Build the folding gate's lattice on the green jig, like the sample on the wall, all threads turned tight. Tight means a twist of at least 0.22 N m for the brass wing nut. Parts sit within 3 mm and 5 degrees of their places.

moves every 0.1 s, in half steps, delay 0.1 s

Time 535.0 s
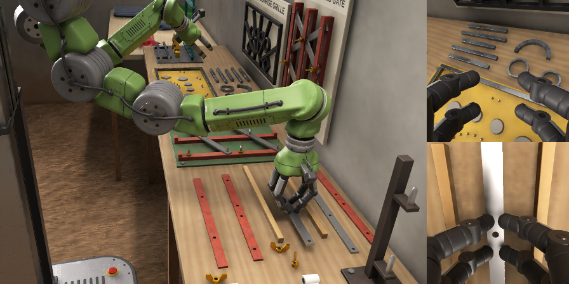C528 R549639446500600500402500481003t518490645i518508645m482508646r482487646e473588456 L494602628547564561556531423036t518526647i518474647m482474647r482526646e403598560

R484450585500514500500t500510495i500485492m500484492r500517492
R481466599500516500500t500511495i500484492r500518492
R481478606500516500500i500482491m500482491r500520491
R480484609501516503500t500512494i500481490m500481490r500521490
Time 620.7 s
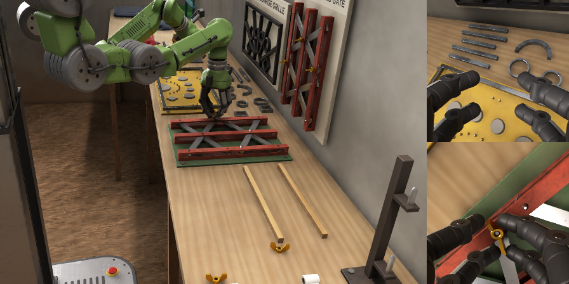C528 R506635558500600500576500435010t518480647i518506646m482516647r482496647e456579500 L493602628547564560556531423036t518526647i518474647m482474647r482526646e403599561

R498498499500610500500t500517493i500480488m500474488r500522487
R498498499500610500500t500525488i500470479m500463478r500531477
R500496500501610498500t500523488i500474481m500463477r500532476
R503496499499610497500i500475483r500530478
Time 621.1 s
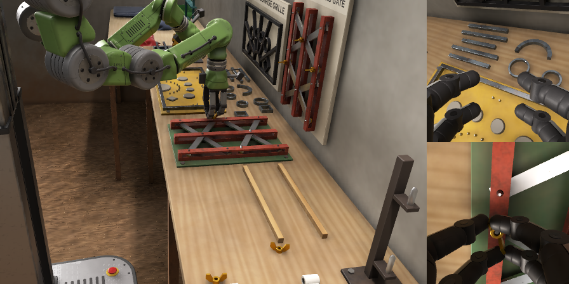C528 R505635558499600500510500400000t518485645i518500642m482511645r482502643e456582500 L493602628547564560556531423036t518526647i518474647m482474647r482526646e403599561

R505496498498610499500t500523488m500467479r500527480
R505496498500610500500i500475483r500528479
R504496495501610498500
R502496494499610497500
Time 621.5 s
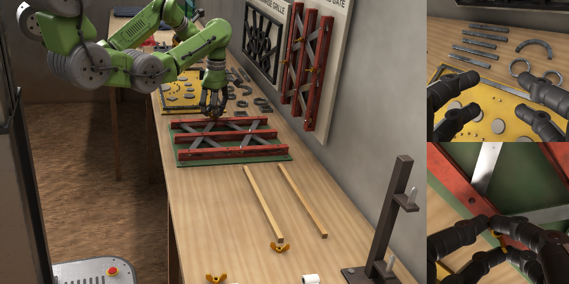C528 R505635559499600500437500422000t518485645i518500643m482511646r482502643e456585500 L493602629547564560556531423036t518526647i518474647m482474647r482526646e403599561

R503496492498610499500
R503496492500612500500
R501496492501610498500
R501496492498610499500
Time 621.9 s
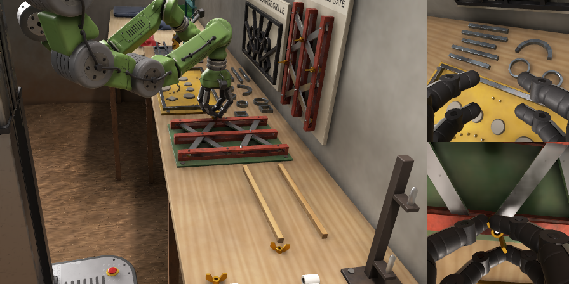C528 R506635559499600500402499479000t518485645i518499643m482512646r482502643e457587501 L493602629547565560556531423036t518526647i518474647m482474647r482526646e403599561

R499496491498612499500
R499496491500612500500
R497496490500610500500
R496496492500610500500
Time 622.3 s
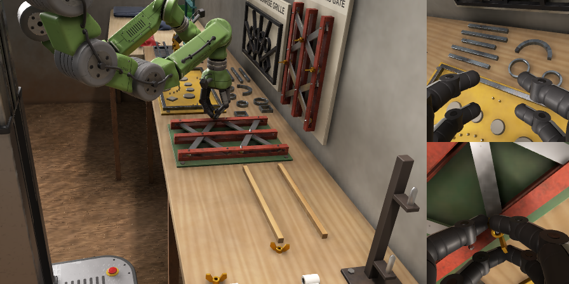C528 R506635559500600501421500561000t518485645i518499643m482512646r482502643e457590501 L494602629547565560556531423036t518526647i518474647m482474647r482526646e403599561

R494496492497610501500
R494496494499610502500
R494496494500612500500
R493496496500610500500
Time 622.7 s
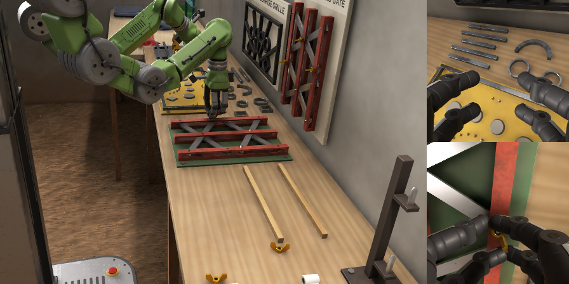C528 R507635558500600500477500597000t518485645i518500643m482512646r482502643e457591501 L494602628547564560556531423036t518526647i518474647m482474647r482526646e403599560

R493496496499610502500i500474481
R492496497499610502500
R494496498500610500500
R494496498502610501500
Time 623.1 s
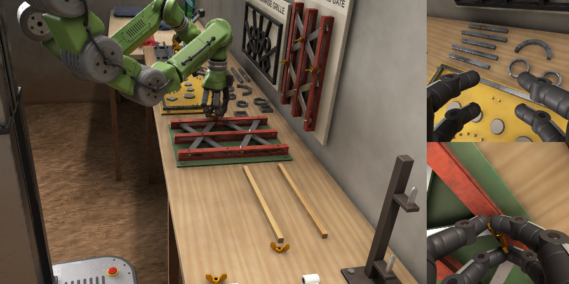C528 R507635558500600500552500585000t518485645i518500643m482512646r482503643e458593502 L494602628547564560556531423036t518526647i518474647m482474647r482526646e403599560

R494496500502608501500
R496496501500594500500
R496496501500574500500
R497496501502544501500
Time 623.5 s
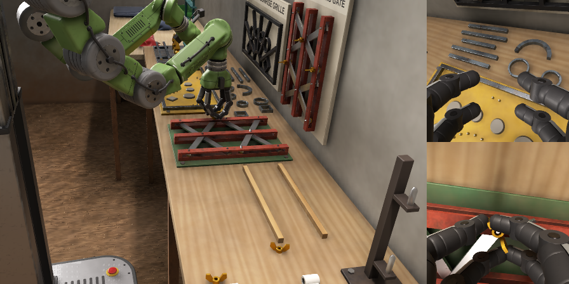C528 R506636558500600499598500522000t518485645i518500643m482512646r482503643e458594502 L493602628547564560556531423036t518526647i518474647m482474647r482526646e403599561

hold
hold
hold
R497496501500496500500t500512495i500486491m500480491r500515491
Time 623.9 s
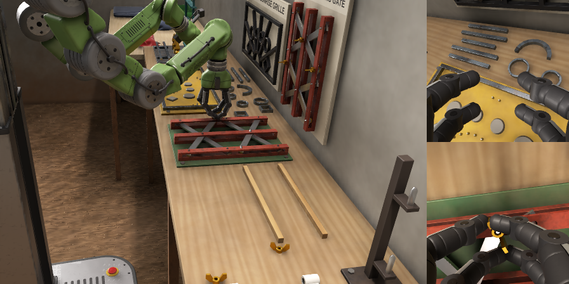C528 R506636558500600500600500509000t518485645i518500643m482512646r482503643e458595502 L493602628547564560556531423036t518526647i518474647m482474647r482526646e403599561

R497496501500494500500t500501500i500499500m500499500r500501500
R497496501500492500500t500499500i500501500m500501500r500499500
R497498501500492500500t500499500i500501500m500501500r500499500
R497498501502488501500t500499499i500502499m500501499r500498499
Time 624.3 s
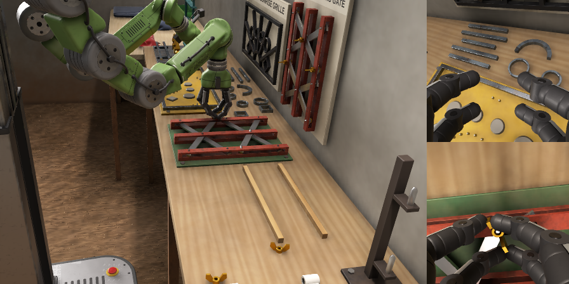C528 R506635558500600499599500512003t518483646i518502644m482515647r482501644e458594502 L493602628547564560556531423036t518526647i518474647m482474647r482526646e403599561

R497498501502480501500t500498500i500502500m500502500r500497500
R497498501500460500500t500491500i500516501m500508499r500484501
R498500499501440498500t500491501i500521503m500510500r500474502
R499500497500416500500t500494501i500517502m500507500r500478502
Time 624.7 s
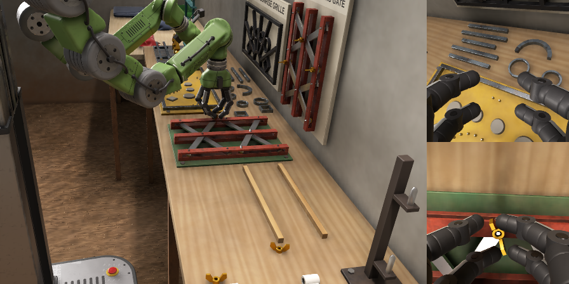C528 R506635558500600500595500531017t518477646i518510644m482520646r482492644e458594502 L493602628547564560556531423036t518526647i518474647m482474647r482526646e403599561

R499498497500398500500t500500501i500509502r500489502
R499498497500390500500t500502500
R499498497500388500500m500499500
R499498497500388500500i500501500
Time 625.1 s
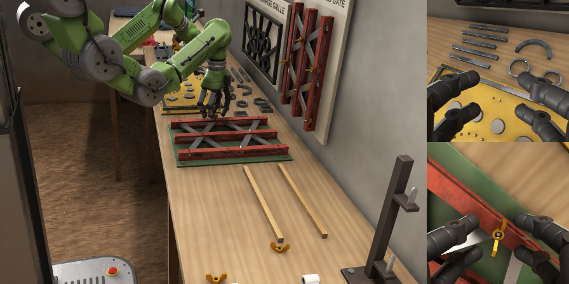C528 R506635558500600500552500585032t518475646i518523647m482524646r482476647e458593502 L493602628547564560556531423036t518526647i518474647m482474647r482526646e403599561

R499498497502388501500
R499500497500388500500
R499498497500388500500
R497498497500388500500
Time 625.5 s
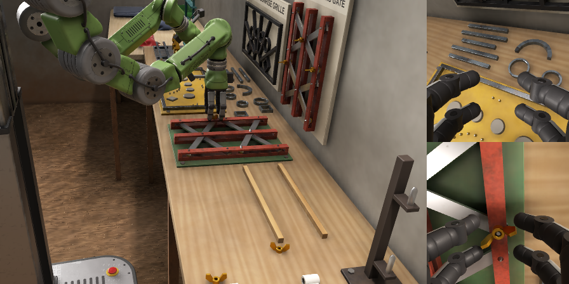C528 R506635558500600500466500594032t518476646i518524647m482524646r482476647e457592501 L493602628547564560556531423036t518526647i518474647m482474647r482526646e403599561

R499498497500390500500
R499498497500388500500
R499498497500392500500
R499498497500406500500
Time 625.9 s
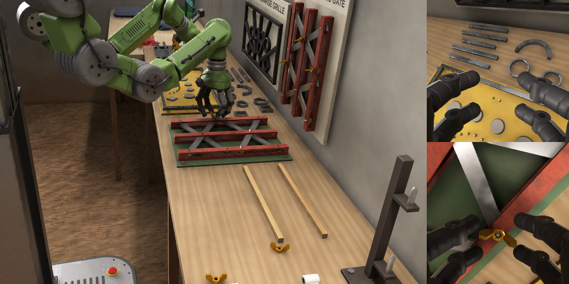C528 R506635558500600500410500543032t518476646i518524647m482524646r482476647e457590501 L493602628547564560556531423036t518526647i518474647m482474647r482526646e403599561

R499500497500426500500e499486497 Le502502501
R499498497500456500500
hold
R499500497
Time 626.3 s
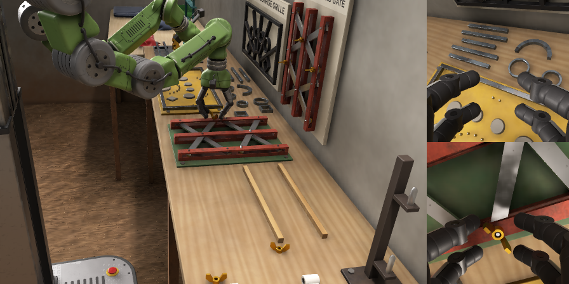C528 R506635558500600500400500509032t518476646i518524647m482524646r482476647e457588501 L493602628547564560556531423036t518526647i518474647m482474647r482526646e403599561

hold
R499498497502492501500t501502500i500497500m500498500r500503500
R499498497502452501500t501504500i500495500m500496500r500505500
R499498497501408498500r500505500
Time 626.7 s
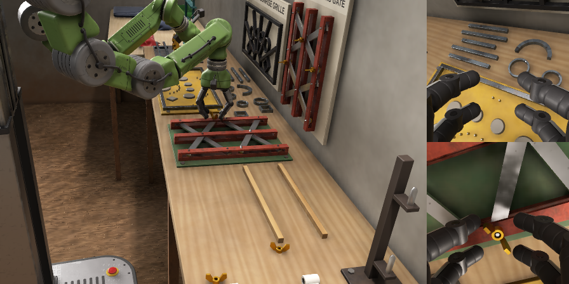C528 R506635558499600500400499504030t518477646i518522647m482523646r482477647e457588501 L493602628547564560556531423036t518526647i518474647m482474647r482526646e403599561

R499498497501388498500t500504501i500495500m500496501r500505500
R498498499500392500500t500504501i500495500m500496501r500505500
R499500497500416500500t500505500i500495500m500495500r500505500
R499498497500444500500t500506500i500495500m500494500r500506500
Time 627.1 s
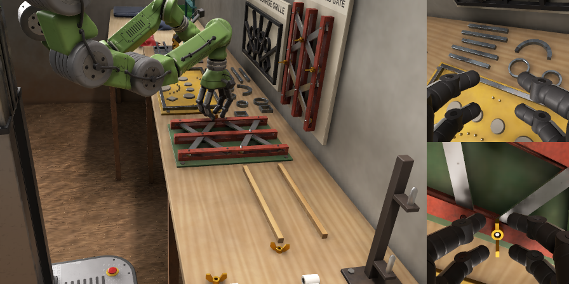C528 R506635558500600500427500431017t519483647i518516647m482517647r482484647e456585500 L493602628547564560556531423036t518526647i518474647m482474647r482526646e403599561

R499498497500472500500t500506500i500495500m500494500r500506500
Rt500505500i500495500m500495500r500503500
Rt500506500i500499500m500494500r500501499
R497498497500504500500t500506500i500501500m500494500
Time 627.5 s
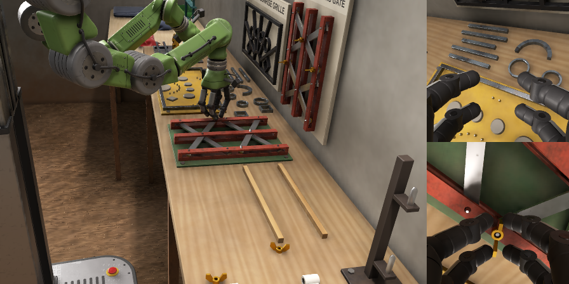C528 R506635558500600500436500423007t519489647i518512647m482511647r482487647e456585500 L493602628547564560556531423036t518526647i518474647m482474647r482526646e403599561

R499498497500516500500t500506500m500494500
R499498497500532500500t500502499i500495498m500496498r500506498
R499498497500554500500t500509495i500483493m500486492r500517493
R499500497500572500500t500518489i500472485m500475484r500528485
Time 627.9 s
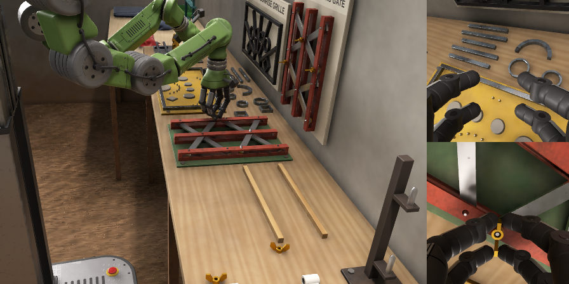C528 R506635558500600500421499438000t519493647i518509646m482506646r482490646e457586500 L493602628547564560556531423036t518526647i518474647m482474647r482526646e403599561

R499498497501588498500t500523485i500469481m500470479r500531481
R499498497501598498500m500469479
R499496497500604500500t500523485i500468479m500468477r500531480
R499496497500604500500
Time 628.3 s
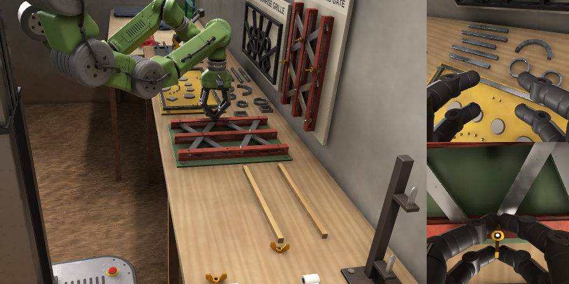C528 R506636558500600500400500490000t519495646i518508645m482505645r482492645e456587500 L493602628547564560556531423036t518526647i518474647m482474647r482526646e403599561

R499496497500606500500m500468478
R499496497501606498500r500531480
R499496497500606500500
R499496497500604500500
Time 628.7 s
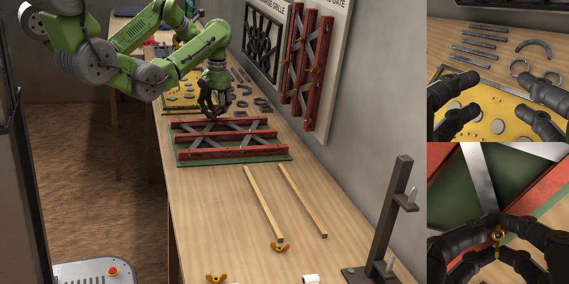C528 R506636558500600500426500567000t519495645i518508645m482505645r482492645e457590501 L493602628547564560556531423036t518526647i518474647m482474647r482526646e403599561

R499496496500606500500
R499496496500604500500
R499496496500606500500
R499496496500606500500
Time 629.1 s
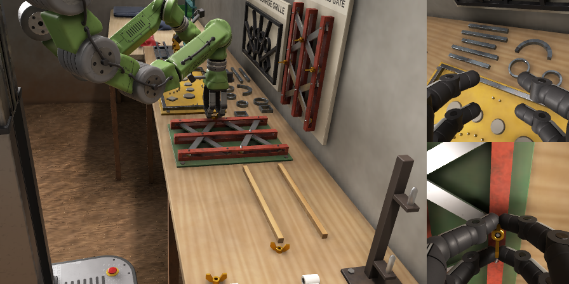C528 R506636558500600500482500598000t519495645i518508645m482505645r482492645e457591501 L493602629547564560556531423036t518526647i518474647m482474647r482526646e403599561

R499496496501604498500
R499496496501606498500
R499496496500606500500
R499496496500606500500
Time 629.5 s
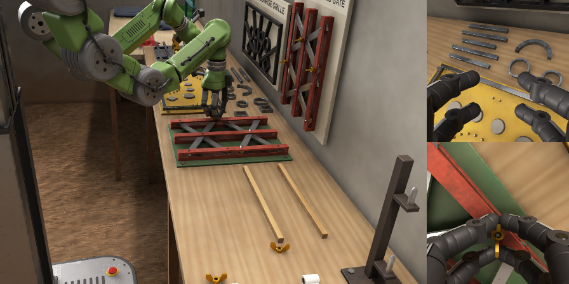C528 R506636558500600500561500579000t519495645i518508645m482505645r482492645e457593501 L493602628547564560556531423036t518526647i518474647m482474647r482526646e403599561

R499496496500604500500
R499496496500604500500
R499496496500592500500
R498496495500574500500
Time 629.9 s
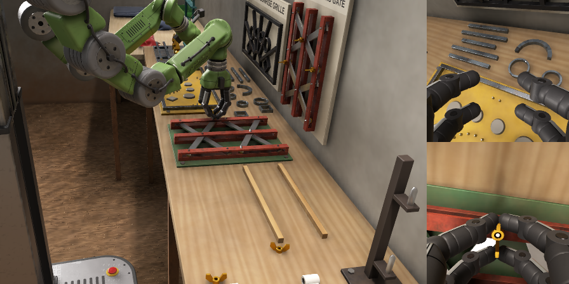C528 R506636558500600500598500521000t519495645i518508645m482505645r482492645e458594502 L493602628547564560556531423036t518526647i518474647m482474647r482526646e403599561

R498496495500544500500
hold
hold
hold
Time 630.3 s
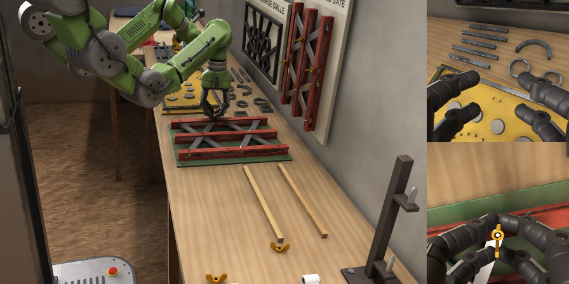C528 R506636558500600500600500501000t519495645i518508645m482505645r482492645e458594502 L493602629547564560556531423036t518526647i518474647m482474647r482526646e403599561

R498496495500496500500t500512494i500482491m500482491r500517492
R498496495500494500500t500499500i500499500m500499500r500501500
R498496495500492500500i500501500m500501500r500499500
R498498495500492500500t500499500i500501500m500501500
R498500495500488500500t500499499i500501499m500501499r500499499
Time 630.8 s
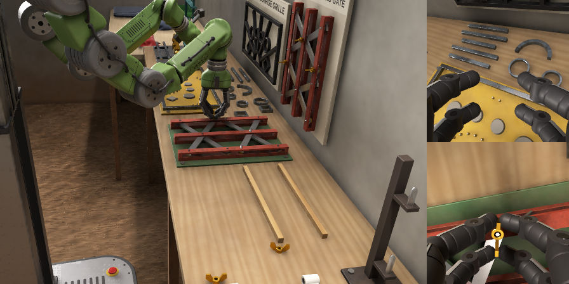C528 R506635558500600500600500504001t519493646i518510646m482507646r482490646e458594502 L493602628547564560556531423036t518526647i518474647m482474647r482526646e403599561

R499500497500482500500t500498499i500501499m500502499r500498499
R499500497500462500500t500490500i500509500m500510500r500491500
R499498497500440500500t499485501i500516500m500516501r500483501
R499498497500416500500i500515500r500485501
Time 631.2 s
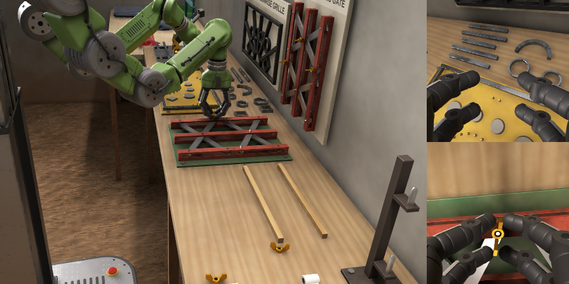C528 R506635558500600500597500524014t519486646i518516646m482512646r482484645e458594502 L493602628547564560556531423036t518526647i518474647m482474647r482526646e403599561

R499498497500398500500i500506501r500493501
R499498497500390500500t500497500i500500501r500501500
R499498497500388500500
R498498499502388501500i500498500
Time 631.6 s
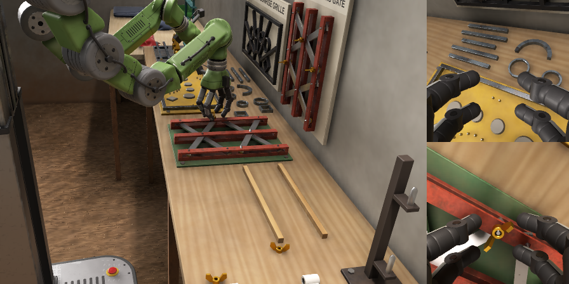C528 R506635558500600500566500575033t518477646i518526646m482523646r482474646e458593502 L493602628547564560556531423036t518526647i518474647m482474647r482526646e403599561

R498500499502388501500
R499500497500388500500
R497498497500388500500
R499496497500388500500
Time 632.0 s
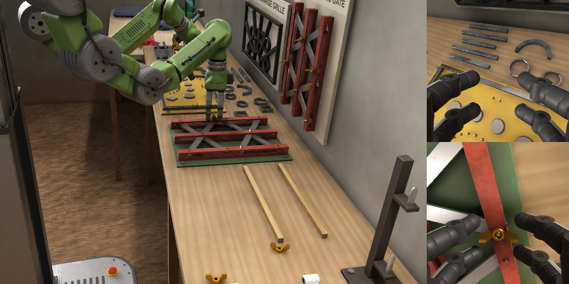C528 R506636558500600500482500598032t518476646i518524647m482524646r482476646e457591501 L493602628547564560556531423036t518526647i518474647m482474647r482526646e403599561

R499498497500390500500
R499498497500388500500
R499500497500388500500
R499500497500388500500
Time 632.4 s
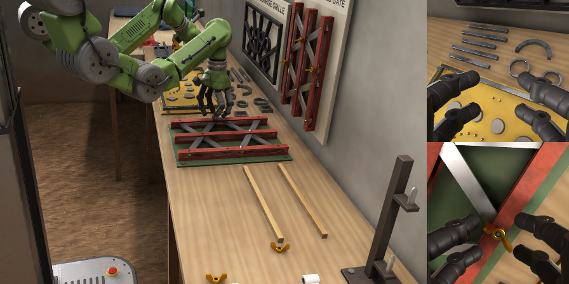C528 R506635558500600500424500565032t518476646i518524647m482524646r482476646e457590501 L493602628547564560556531423036t518526647i518474647m482474647r482526646e403599561

R499498497502388501500
R499498497502388501500
R499498497500388500500
R499498497501388498500
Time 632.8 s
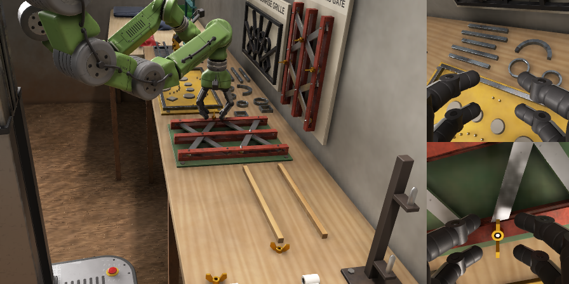C528 R506636558499600500400499492032t518476646i518524647m482524646r482476646e457588501 L493602628547564560556531423036t518526647i518474647m482474647r482526646e403599561

R497498497501388498500
R499498497502388501500
R499498497500388500500
R499500497500388500500
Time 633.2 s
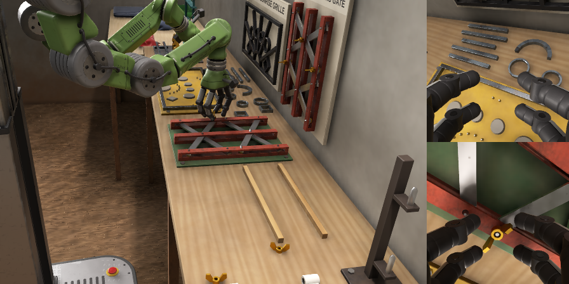C528 R506635558500600500436500423032t518476646i518524647m482524646r482476646e456586500 L493602628547564560556531423036t518526647i518474647m482474647r482526646e403599561

R498498499500388500500
R499498497500388500500
R499498497500390500500
R499498497502404501500
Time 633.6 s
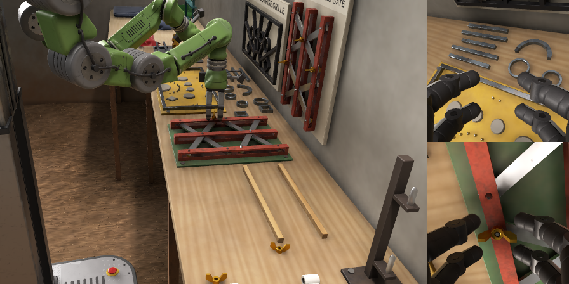C528 R506635558500600500510500400032t518476646i518524647m482524646r482476646e456583500 L493602628547564560556531423036t518526647i518474647m482474647r482526646e403599561

R499498497502426501500
R499500497500458500500
R499498497500484500500
hold
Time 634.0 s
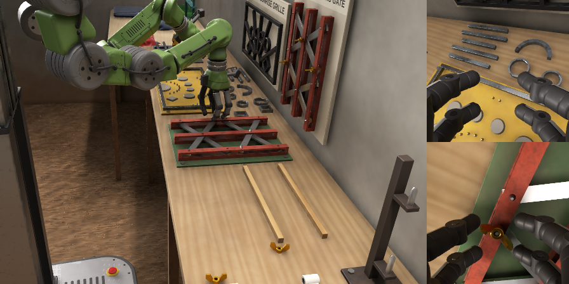C528 R506636558500600500559500419032t518476646i518524647m482524646r482476646e456581500 L493602628547564560556531423036t518526647i518474647m482474647r482526646e403599561

hold
R499500497500458500500t500502500i500497500m500498500r500502500
R499500497500414500500t500504500i500495500m500495500r500504500
R498498499500398500500i500495500r500504500
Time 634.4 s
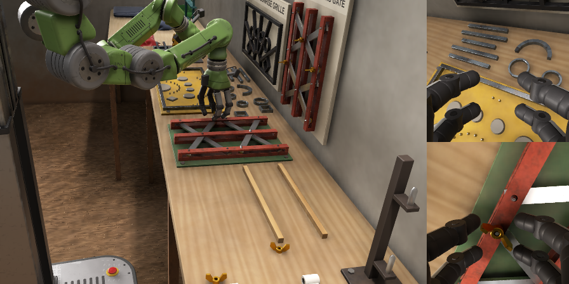C528 R506636558500600500568500426031t518476646i518524647m482523646r482476646e456581500 L493602628547564560556531423036t518526647i518474647m482474647r482526646e403599561

R499498497502404501500t500504500i500495500m500495500r500504500
R499498497502426501500t500504500i500495500m500495500r500504500
R499498497500450500500t500504500i500495500m500495500r500504500
R499498497501476498500t500504500i500495500m500495500r500504500
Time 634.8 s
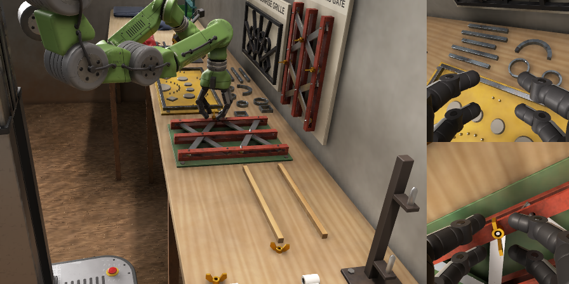C528 R506636558500600500599500487018t518482646i518517647m482517647r482481646e456578500 L493602628547564560556531423036t518526647i518474647m482474647r482526646e403599561

Rt500504500i500495500m500495500r500504500
Rt500504500i500495500m500495500r500504500e502486501
R499498497500500500500t500504500i500495500m500495500r500504500
Rt500504500i500495500m500495500r500504500
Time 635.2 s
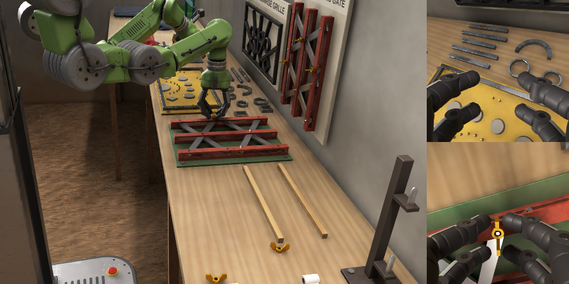C528 R506635558500600500600500493008t518487646i518511647m482511647r482486646e456577499 L493602628547564560556531423036t518526647i518474647m482474647r482526646e403599561

R499498497500502500500t500504500i500495500m500495500r500504500
R498498499500516500500t500504501i500495500m500499500r500504501
R496498499500534500500t500499500i500500499r500504500
R496500499500554500500m500500499r500505500
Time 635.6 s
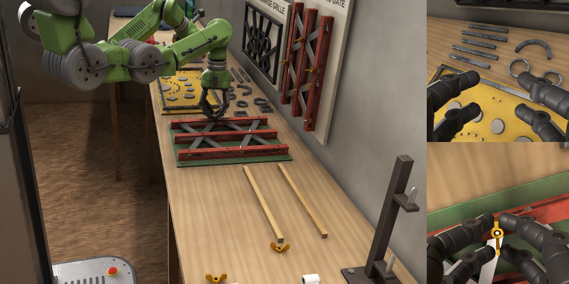C528 R506635558500600500599500487001t518490647i518507648m482509647r482490647e456577499 L493602628547564560556531423036t518526647i518474647m482474647r482526646e403599561

R499500497500572500500t500507497i500491496m500490496r500507497
R499500497500590500500t500517493i500476489m500475488r500520489
R499498497500602500500t500526487i500466479m500464478r500531479
R499498497500608500500t500527484i500464475m500462474r500534475
